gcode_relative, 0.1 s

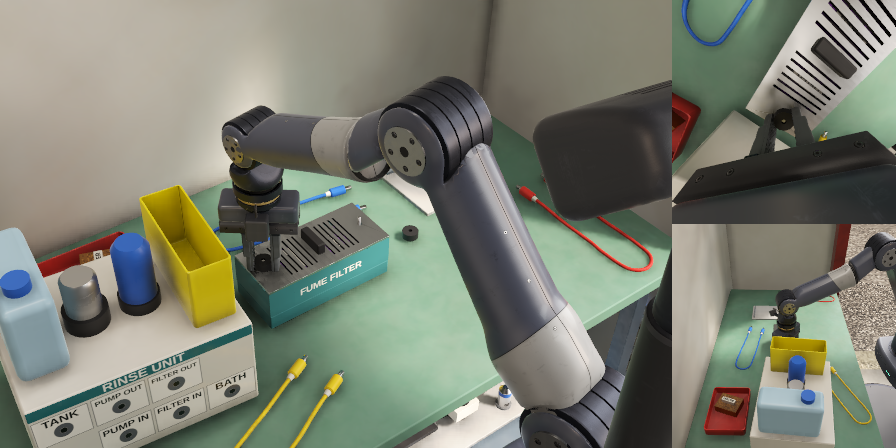R 597 35 95, -1 0 -100, -70 -71 0, 25. Base. Camera -229 624 1037, 57 -50 -65, -67 -75 0

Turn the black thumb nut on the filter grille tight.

G91 G1 X-0.1 Y0.0 Z0.0 A0.1 B-0.6 C-0.3 S36.2
